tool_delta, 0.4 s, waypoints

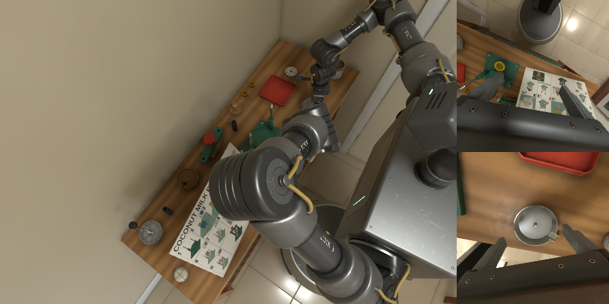R 262 1079 712, 0 100 -1, 16 0 99, 110. L 104 786 311, 0 100 0, -42 0 -91, 110. Base. Camera 1993, -10 91 41, 99 11 0

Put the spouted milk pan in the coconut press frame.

R497505547499500499500 L499501500 B500500500
